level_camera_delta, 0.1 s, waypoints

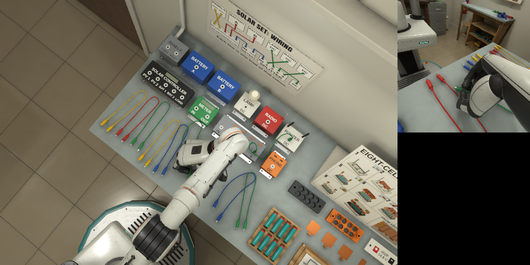R -25 1393 68, -6 93 -37, -98 1 18, 0, tips 24 52 155, 26 77 157, 9 62 100, -14 57 88, -30 56 80. Base. Camera 1404, 1 99 16, 100 -1 0

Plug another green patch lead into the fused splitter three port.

R500485500499500499501t500504498i501495498m500501497r500501498l501501498 B500500500
